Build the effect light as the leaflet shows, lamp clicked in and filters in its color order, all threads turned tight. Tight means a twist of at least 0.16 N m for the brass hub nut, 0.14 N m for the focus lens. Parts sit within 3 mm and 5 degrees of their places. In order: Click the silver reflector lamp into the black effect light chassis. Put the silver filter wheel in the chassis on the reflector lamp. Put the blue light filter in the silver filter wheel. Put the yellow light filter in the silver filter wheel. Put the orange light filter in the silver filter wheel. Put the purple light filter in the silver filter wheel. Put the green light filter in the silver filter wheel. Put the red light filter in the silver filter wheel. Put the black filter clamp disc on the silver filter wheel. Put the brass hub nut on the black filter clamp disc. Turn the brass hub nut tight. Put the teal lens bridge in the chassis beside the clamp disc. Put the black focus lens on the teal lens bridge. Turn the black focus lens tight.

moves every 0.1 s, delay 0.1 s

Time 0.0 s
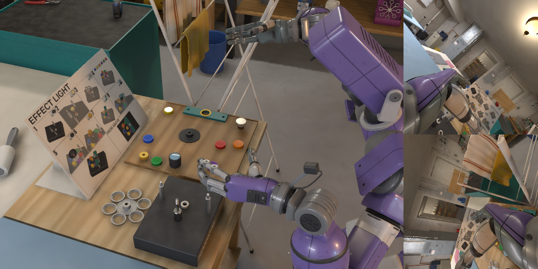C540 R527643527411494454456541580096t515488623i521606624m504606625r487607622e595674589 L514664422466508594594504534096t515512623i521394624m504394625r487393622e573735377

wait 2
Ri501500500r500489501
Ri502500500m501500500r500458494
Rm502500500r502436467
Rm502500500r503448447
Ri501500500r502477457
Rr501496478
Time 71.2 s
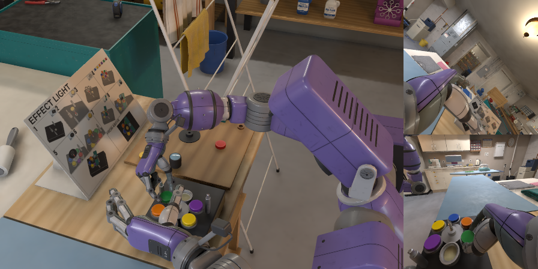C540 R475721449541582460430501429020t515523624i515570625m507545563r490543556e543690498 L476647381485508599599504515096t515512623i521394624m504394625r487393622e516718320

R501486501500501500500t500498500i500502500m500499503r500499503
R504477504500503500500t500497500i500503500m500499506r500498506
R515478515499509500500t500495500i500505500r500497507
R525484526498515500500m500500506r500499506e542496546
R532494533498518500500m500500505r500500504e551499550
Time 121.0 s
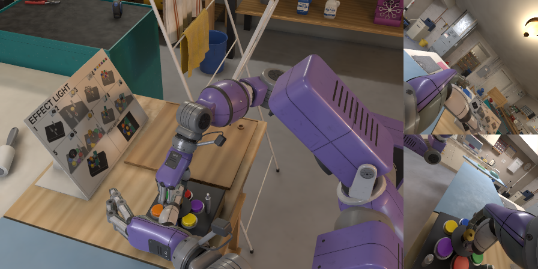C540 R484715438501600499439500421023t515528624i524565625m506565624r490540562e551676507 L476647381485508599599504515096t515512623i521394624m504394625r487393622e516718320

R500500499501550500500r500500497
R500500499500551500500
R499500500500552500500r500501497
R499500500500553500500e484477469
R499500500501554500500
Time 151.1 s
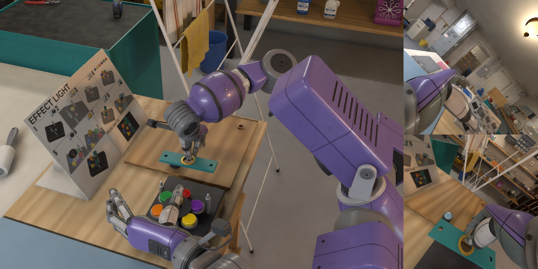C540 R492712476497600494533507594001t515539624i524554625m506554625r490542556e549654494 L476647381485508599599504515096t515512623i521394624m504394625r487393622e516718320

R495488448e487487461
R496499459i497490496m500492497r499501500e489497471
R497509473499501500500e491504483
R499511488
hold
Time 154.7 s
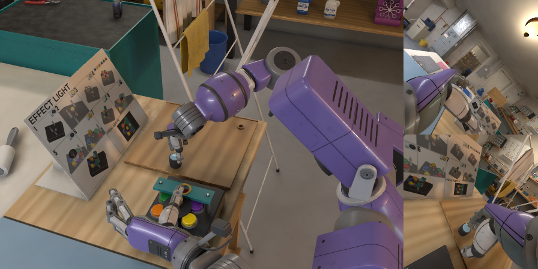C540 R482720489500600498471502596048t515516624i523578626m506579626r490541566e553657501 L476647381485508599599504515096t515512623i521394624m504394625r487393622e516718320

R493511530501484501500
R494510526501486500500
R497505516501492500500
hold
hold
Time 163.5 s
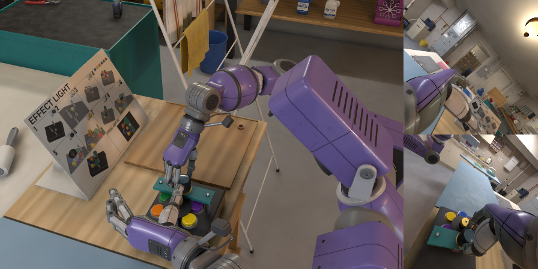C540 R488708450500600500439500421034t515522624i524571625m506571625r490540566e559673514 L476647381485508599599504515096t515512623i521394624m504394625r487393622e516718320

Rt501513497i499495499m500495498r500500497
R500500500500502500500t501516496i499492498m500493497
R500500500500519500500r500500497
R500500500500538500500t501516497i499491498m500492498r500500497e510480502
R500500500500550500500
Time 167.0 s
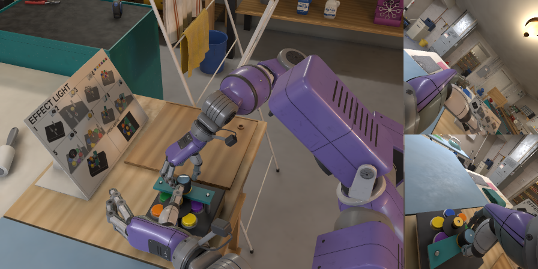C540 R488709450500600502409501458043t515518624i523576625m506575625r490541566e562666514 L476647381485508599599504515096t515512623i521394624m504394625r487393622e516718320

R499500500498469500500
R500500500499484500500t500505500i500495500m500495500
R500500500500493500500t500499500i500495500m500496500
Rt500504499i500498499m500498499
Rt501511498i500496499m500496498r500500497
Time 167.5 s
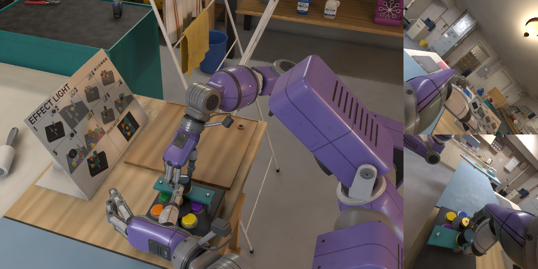C540 R488709450500600500439500421034t515521624i523570626m506570625r490541566e559674514 L476647381485508599599504515096t515512623i521394624m504394625r487393622e516718320

Rt501518496i499495499m500494498
R500500500500509500500i499494499r500500497
R500500500500529500500t501517496i499492498m500492498r500500497e509482502
R500500500500545500500i499491498
R500500500500552500500r500500497
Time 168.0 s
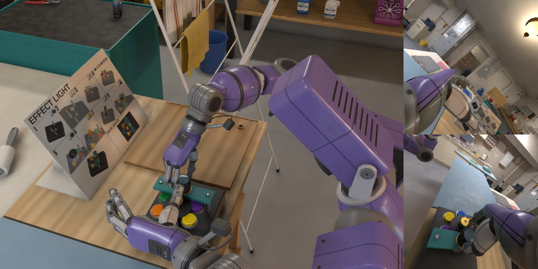C540 R488709450500600501427501432031t515524624i524570625m507569625r490541562e561671514 L476647381485508599599504515096t515512623i521394624m504394625r487393622e516718320

R500500499500552500500r500501497
R500500499500554500500e488471477
R500500499500557500500i499492498r500501497
R500500500501557500500
R499500500501557500500e472483457
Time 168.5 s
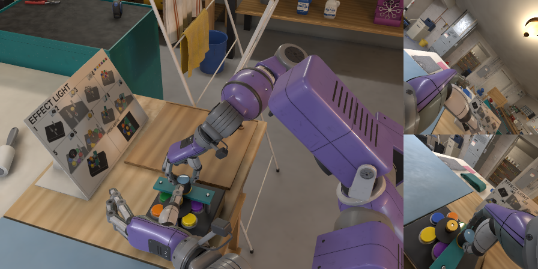C540 R488709450501600500402501519031t514523624i524569625m507569625r490542558e558657506 L476647381485508599599504515096t515512623i521394624m504394625r487393622e516718320

R499500500501557500500r500501499
R500500499501558500500e473491451
R500500499501557500500
R500500499500558500500
R500501500500558500500e481503456
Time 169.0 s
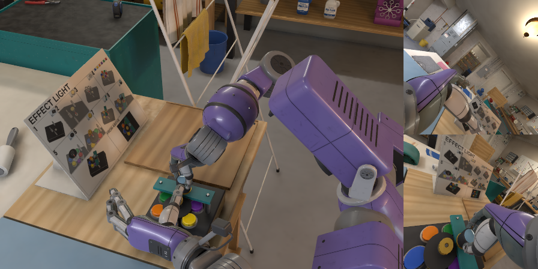C540 R488709450500600500463500593031t514523624i524569625m507569625r490543556e545652484 L476647381485508598599504515096t515512623i521394624m504394625r487393622e516718320

R500501500500554499500t503513497i499495499m499494498e486500458
R500500499500541500500t501504500i500498500m500498500
R499500499500523500500t500499500i500501500m500501500e495502483
R500500499500501499500t500499500i500501500
R500500499499482499500t501498500i500502500m500502500
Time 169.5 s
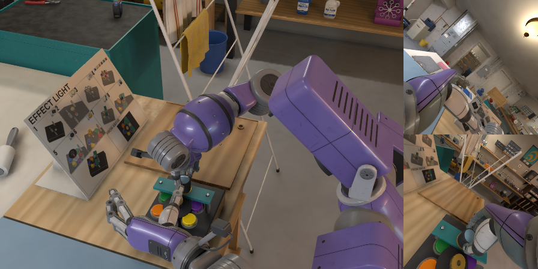C540 R488709450500600501539499592033t513522624i524569625m506570626r490543556e538653468 L476647381485508598599504515096t515512623i521394624m504394625r487393622e516718320

R500500499499464499500t501498500i500503500m500502500
R500500500499453499500t500496500i500504500m500504500e516485526
R501500500500448500500t500497500
R501500500500447500500t501498500m500503500r500499503e519497541
R500500500499446500500i500501500r500498506
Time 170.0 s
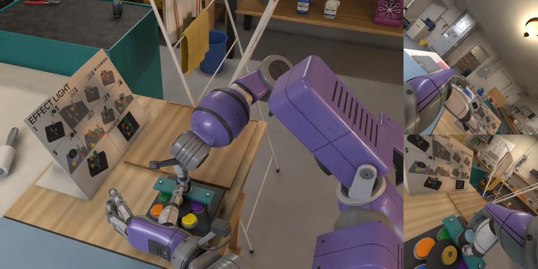C540 R488709450500600501479499598041t513518624i524574625m506574625r490543556e544647478 L476647381485508599599504515096t515512623i521394624m504394625r487393622e516718320

R500501500499446499500i500501500r500497507e518518550
R500500500499447499500t501500500r500499506e519525550
R500500500500447500500r500500504
R500500501499448500500
R500501501499446499500e523524535
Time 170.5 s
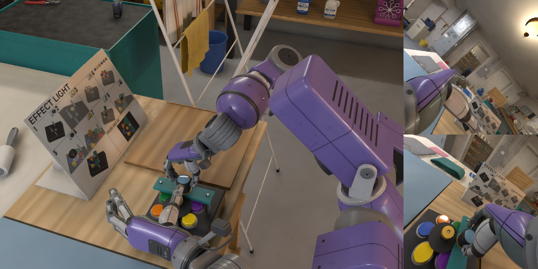C540 R488709450501600501408500540043t515518624i524575625m506576626r490540564e554655501 L476647381485508599599504515096t515512623i521394624m504394625r487393622e516718320

R500501501499447499500r500500501
R500500501499448500500
R499500501499449499500
R499501501499450499500t500502500i500498500m500497500e494523503
R499501500499462499500t500505500i500495500m500495500
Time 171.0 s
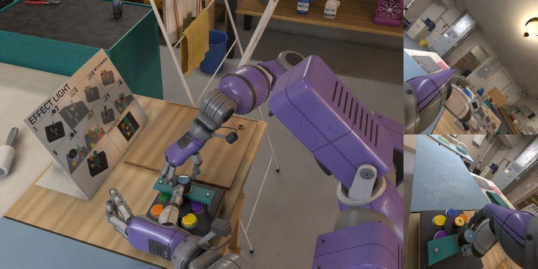C540 R488709450500600502413501450043t515518624i524575625m506576626r490541566e562668514 L476647381485508599599504515096t515512623i521394624m504394625r487393622e516718320

R500500499499477500500m500495500
R500500499499489500500t500504500i500495500m500495500
Rt500501500i499500500m500499500
Rt500506499i500498500m500497499r500500499
Rt501513497i499495499m500495498r500500497
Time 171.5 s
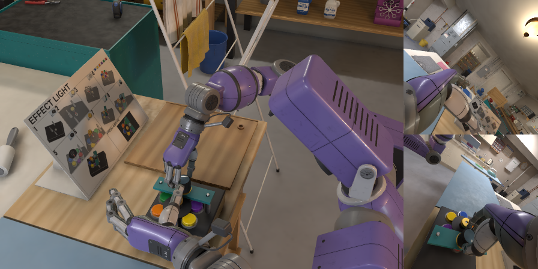C540 R488709450500600500440500420034t515521624i524570625m506570626r490541566e559673514 L476647381485508599599504515096t515512623i521394624m504394625r487393622e516718320

R500500500500503500500t501517496i499493498m500493497
R500500500500519500500r500500497
R500500500501538500500t501516496i499492498m499491497r500500497e512478503
R500500500501549500500
R500500500500552500500r500500497
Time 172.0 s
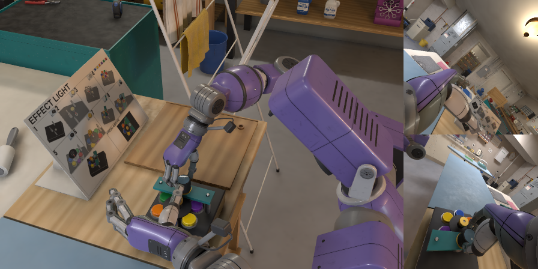C540 R488709450500600501421501438031t515523624i523569625m507569625r490541562e561670514 L476647381485508599599504515096t515512623i521394624m504394625r487393622e516718320

R500500500499553500500m500492498r500501497
R500500500500553501500e486474476
R499500499500553501500r500501497
R499500499500553500500e476478462
R499500500500553500500
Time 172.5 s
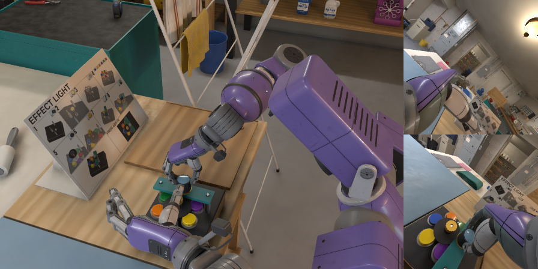C540 R488709450500600500403500525031t515523624i523569625m506569625r490542558e557657505 L476647381485508599599504515096t515512623i521394624m504394625r487393622e516718320

R500500500501553500500r500501499
R500500499501552500500e475493456
R500500499500553499500
R500500499500553499500
R500501499500551499500t503514497i500495499m500494498e482504461
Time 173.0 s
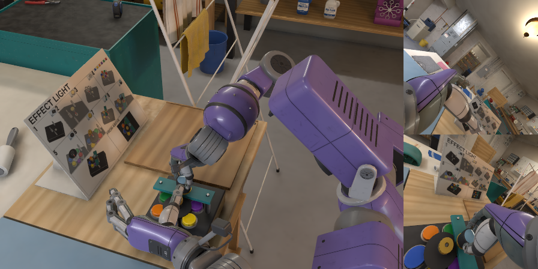C540 R488709450500600500461500592031t514523624i523569625m506569625r490543556e545652485 L476647381485508598599504515096t515512623i521394624m504394625r487393622e516718320

R500501499500538499500t501505499i500498499m500498499
R500500499500522500500t500499500i500501500m500501500e495497481
R500500500500501499500m500501500
R500500499500483499500t501498500i500502500m500501500
R500500500499464499500t501498500i500502500m500502500
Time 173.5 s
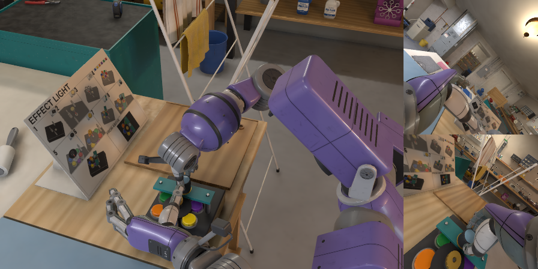C540 R488709450500600501513499599034t513521624i524570625m506571625r490543556e540652473 L476647381485508599599504515096t515512623i521394624m504394625r487393622e516718320

R500500500499452500500t500496500i500504500m500504500e519490533
R501500500499446500500t500497500i500503500
R501500499500444500500t500499500m500503500r500499504
R500500500500445500500t501500500i500502500r500498506
R500500500499444499500r500498508
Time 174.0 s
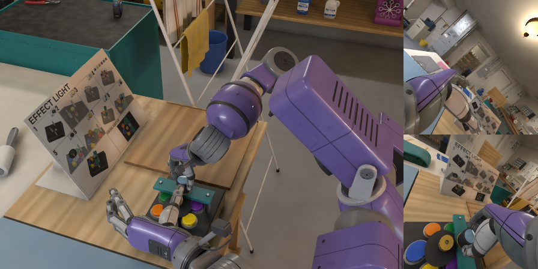C540 R488709450500600501437500578041t514518624i524574625m506575625r490542556e549650490 L476647381485508599599504515096t515512623i521394624m504394625r487393622e516718320

R500500501499445499500
R500500501499445500500r500499504e524524539
R500501500499446500500r500500502
R500500500499445499500
R500500501499448499500e507525516
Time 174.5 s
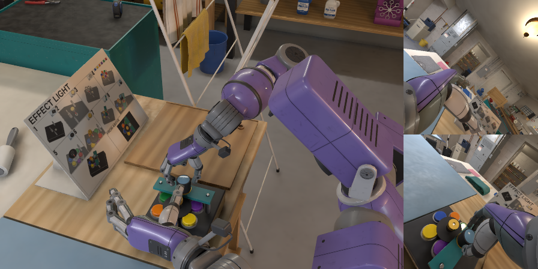C540 R488709450500600502400501490042t515518624i524575625m506575625r490540565e561660510 L476647381485508599599504515096t515512623i521394624m504394625r487393622e516718320

R499500501499448499500m500499500e496531508
R499500500498459500500t500504501i500496501m500495500
R499501500498473499500
R500500500499485500500t500504500i500496500m500495500
Rt500505500i500495500m500496500
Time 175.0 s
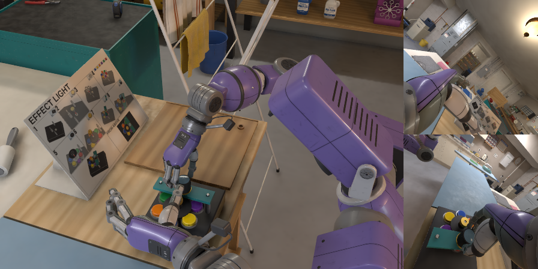C540 R488709450500600501435500424037t515520625i524573626m506572625r490540566e560673514 L476647381485508599599503515096t515512623i521394624m504394625r487393622e516718320

R500501500t500504499i500498499m500499499
Rt501510498i500496499m500496498r500500498
Rt501516496i499493498m500494497r500500497
Rt501517496i499492499m500493498
R500500500500505499500r500500497
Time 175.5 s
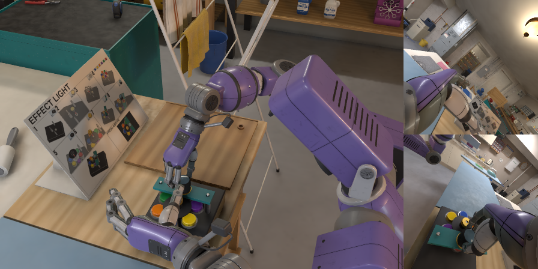C540 R488709450500600500439500420031t515523624i524570625m506570625r490540564e559674514 L476647381485508599599504515096t515512623i521394624m504394625r487393622e516718320

R500500500500522499500t501513497i499493499r500500497
R500500500501540500500t501511498i499494499m500495499
R500500500501550501500t501510498i499495499r500501497
R500500500500553501500t502509498
R500501500500554500500i499496499r500501497
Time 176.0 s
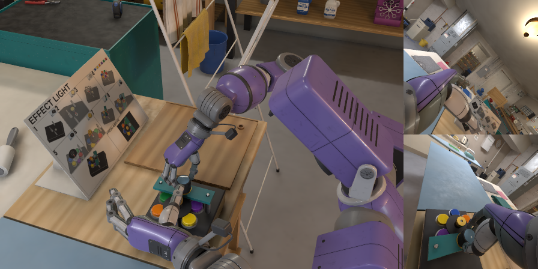C540 R488709450501600501410501457031t514523624i524570626m507570625r490541560e562667514 L476647381485508599599504515096t515512623i521394624m504394625r487393622e516718320

R499500500500555500500m499496499e482474472
R499500499500557500500r500501498
R500500499500558501500i500496499e474478459
R500500500501558500500m500497499r500501499
R499500500501556500500
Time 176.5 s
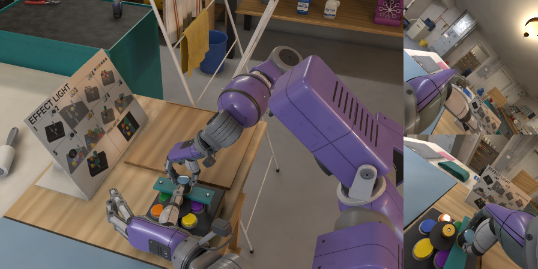C540 R488709450500600500414500550031t515523624i523569625m506569625r490542556e553656500 L476647381485508599599504515096t515512623i521394624m504394625r487393622e516718320

R499500499501557499500t501509498e474497454
R500500499500557500500
R500501499500556500500e483497456
R500501499500554499500t502508499i499498500e488493455
R500499499500542499500t501503500i500499500m500499500
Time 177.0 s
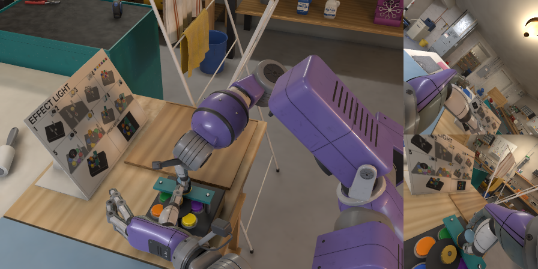C540 R488709450500600500495500600032t513522624i524569625m506569625r490543556e541654478 L476647381485508598599503515096t515512623i521394624m504394625r487393622e516718320

R500500499500527500500t502500500i500501500m499500500e495500479
R501501500500506500500t502498500i500501500m500501500
R501500499500488500500t502498500i500502500
R500500499499472499500t501497500i500503500m500502500e509489514
R500500500499462499500t500496500i500504500m500503500
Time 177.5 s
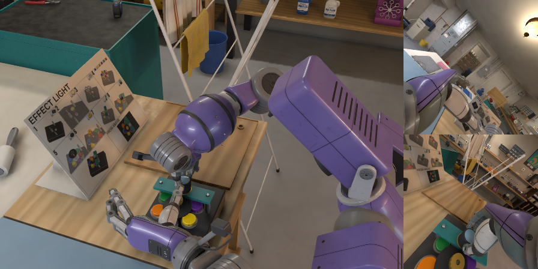C540 R488709450500600501528499596035t514521624i524571625m506571625r490543556e539652470 L476647381485508599599503515096t515512623i521394624m504394625r487393622e516718320

R500500500500456500500t500497500i500503500
R500500500500455500500t500499500i500502500m500502500r500499503
R500500500500454500500t501500500i500501500m500502500r500498506
R500499500499456500500t501503500i500498500m501498500r500498510
R500499500499466500500t501505500i500495500m501495500e513508531
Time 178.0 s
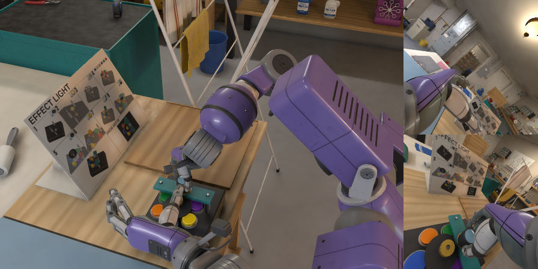C540 R488709450500600501456499590042t514518624i524575625m506575625r490542559e547647483 L476647381485508599599504515096t515512623i521394624m504394625r487393622e516718320

R500500500500480500500t501505500m500495500
R500501500500491500500t500504500i500495500m500495500
Rt500501500i499500500m500499500
Rt500505499i499498499m500498499r500500498
Rt501508498i499497499m500497498r500500497
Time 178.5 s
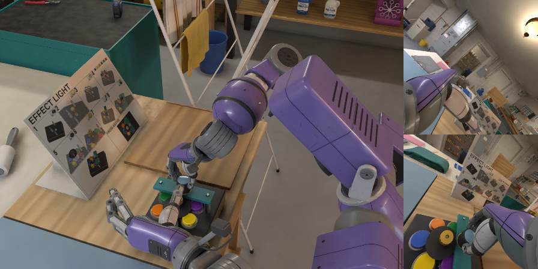C540 R488709450500600501427499569034t515521624i524570625m506570626r490541566e551650493 L476647381485508599599504515096t515512623i521394624m504394625r487393622e516718320

Rt500508499
R500500500500504500500t501513497i500494499m500493498r500500497
R500500500500511500500t501521495i499490498m499490497r500500497
R500500500500518500500t502522495i499489498m499489497
R500500500500521500500t503522494m499488496r500500497
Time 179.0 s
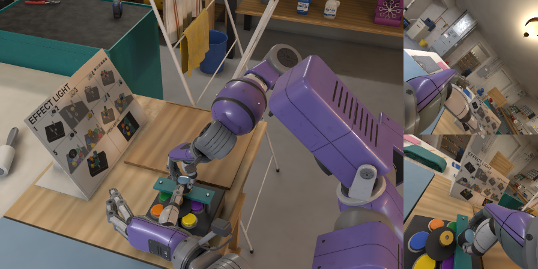C540 R488709450500600500432500573031t514523624i524568625m506570625r490541562e550650491 L476647381485508599599504515096t515512623i521394624m504394625r487393622e516718320

R500500500500521500500
R500500500500521500500t506521494m500487496r500501497
R500500500500521500500t508521494r500501497
R500500500501521500500e492500483
R500500501501521500500
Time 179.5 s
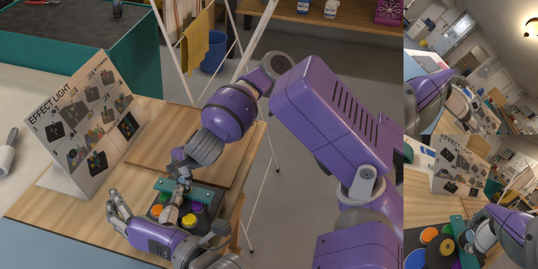C540 R488709450500600500462500593030t510524624i525567625m507571625r490541558e545650484 L476647381485508599599503515096t515512623i521394624m504394625r487393622e516718320

R500500500500521500500t510521494r500501499
R501500500500518500500
R501500500t514521494i497491497m498486495r500501499
R501500500500504499500
Rt517521495
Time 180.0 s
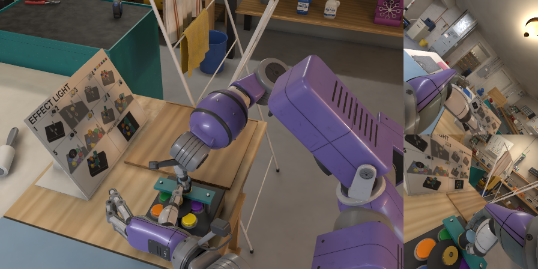C540 R487709450500600501491499600029t507525623i525566625m507571626r490543556e542651477 L476647381485508599599503515096t515512623i521394624m504394625r487393622e516718320

hold
R501500500t510512498i499495499m500492498
R501501500t500501500i500499500m500499500
Rt499500500i500501500m500501500
R500500500t499499500i500502500m500502500
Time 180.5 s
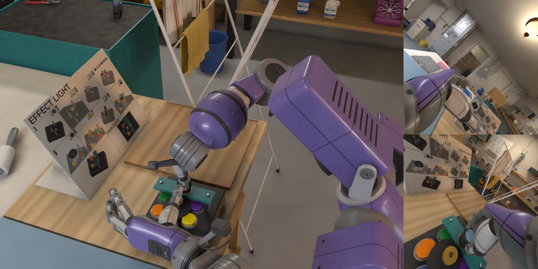C540 R488709450501600501491499600030t508523624i525567625m507571626r490543555e542651477 L476647381485508599599504515096t515512623i521394624m504394625r487393622e516718320

R500499500t500499500i500502500m500503500
R500498500t500498500i500502500m500503500
R500492500500500501500t503494500i499507500m500504500r500499503
R501480501500499501500t505495500r500498506e507488500
R503473506498496503500t506497501r500497506e514483509
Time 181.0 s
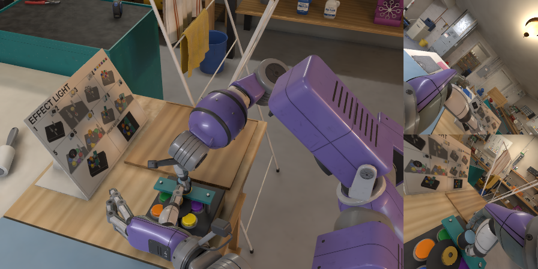C540 R488708450501600501492500600038t507520624i525571625m506575626r490543556e542651477 L476647381485508599599503515096t515512623i521394624m504394625r487393622e516718320

R507475513496491506500t504494501i500507500m500506500r500499506
R510482519494487509500t503489500i500512500m500511499r500500505
R512489522494485511500t502484500i500516500m500516500
R512493522493485511500t501482500i499518500m500517500
R512496521493485511500t501482499i499517499m500518500
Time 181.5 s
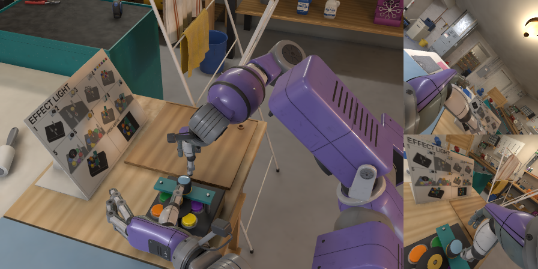C540 R491697457489599493475504597064t514507624i524587625m507587625r490540565e553645491 L476647381485508599599504515096t515512623i521394624m504394625r487393622e516718320

R511496520493485511500t501487499i500513499m500514500e532517545
R512496521494485510500i500507499e532526545
R511496522493486510500t500497499e533532543
R511496522493486511500e537532539
R511496522493485511500
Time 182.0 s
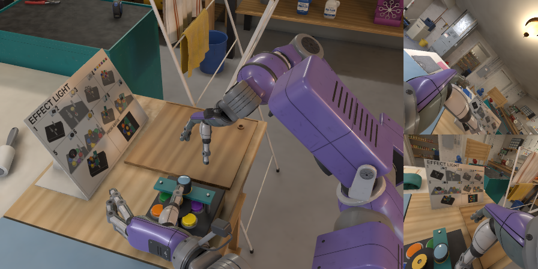C540 R496695466474594476450508586096t515488623i524606624m507606626r490541566e570655514 L476647381485508599599504515096t515512623i521394624m504394625r487393622e516718320

R511496521494485511500
R511496522493485511500
R511497522493485510500
R511496521493486510500
R510497520494486510500
